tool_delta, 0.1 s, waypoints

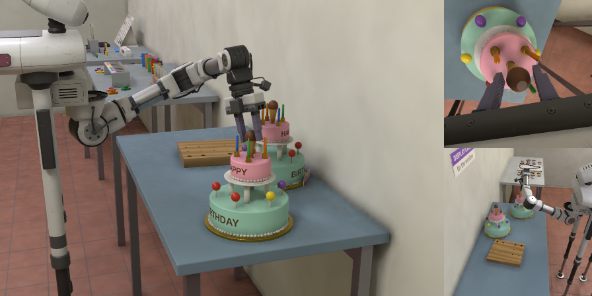R 82 448 1500, 20 97 -17, 72 -26 -65, 46. Base. Camera 709, 0 30 95, 100 0 0

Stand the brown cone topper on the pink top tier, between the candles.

R500500500501500500505 B500500500
